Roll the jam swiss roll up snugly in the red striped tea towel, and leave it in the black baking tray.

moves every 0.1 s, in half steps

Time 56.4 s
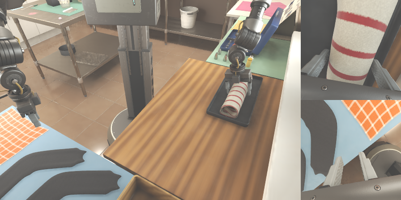C540 R381640385500600500451500587034e359540434 L607664447523596486582473449089e620548485

L498498501500500500512
L495488504
L492472507
L488450508
L482430510501500502500
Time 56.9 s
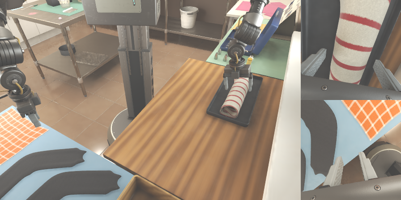C540 R381640385500600500451500587034e359540434 L604657448522596486582473449101e621546490

L478420516503500503500
L472418518504498505500
L468420519505500509500
L469430521507500508500
L476448518506500506500
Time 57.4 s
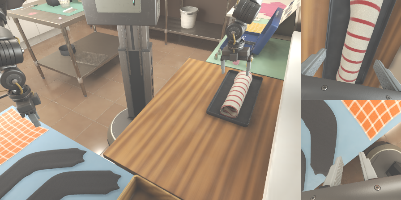C540 R381640385500600500451500587034e359540434 L597636453517598489583480448101e621542501

L487466511504500505500
L493484504
hold
hold
hold
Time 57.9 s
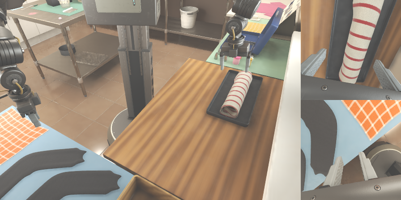C540 R381640385500600500451500587034e359540434 L596633454515598490584482448101e621541503

hold
hold
hold
hold
hold
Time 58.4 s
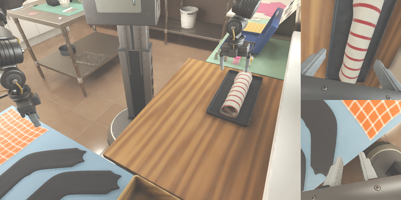C540 R381640385500600500451500587034e359540434 L596633454515598491584482448101e621541503

done
